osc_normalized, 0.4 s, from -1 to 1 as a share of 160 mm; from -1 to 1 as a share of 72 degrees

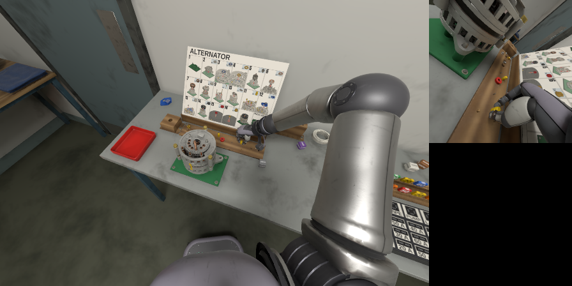R 530 -173 35, 0 0 -100, 66 76 0, 1, tips 12 30 105, 13 49 106, 5 37 56, -9 35 50. Base. Head -6 54. Camera 124 -10 613, 58 -6 -81, -10 -100 0

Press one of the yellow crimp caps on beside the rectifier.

[-0.122, 0.313, 0.406, -0.002, -0.001, -0.044, 1.00, 0.006, 0.002, 0.000, 0.000, 0.000, 0.000, 0.000, 0.000, 0.000, 0.000, 0.000, 0.000, 0.000, 0.000, 0.000, 0.000, 0.000]
